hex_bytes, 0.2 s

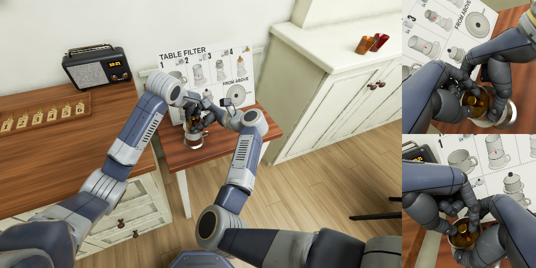R -27 510 467, -82 57 -4, -5 0 100, 52, tips 15 13 124, 24 79 125, 6 80 125, -10 43 56, -22 42 51. L -30 489 468, 0 100 0, -41 0 -91, 0, tips 2 -36 124, 28 -57 125, 7 -45 69, -10 -41 63, -22 -40 56. Base. Camera 631, 0 78 62, 100 0 0

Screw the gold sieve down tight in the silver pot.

8008008008008008009D9800800800800800800800800800800800800800800800800800800800800800EA68598437FE7AB7C57FE800800800800800800800800800800800800
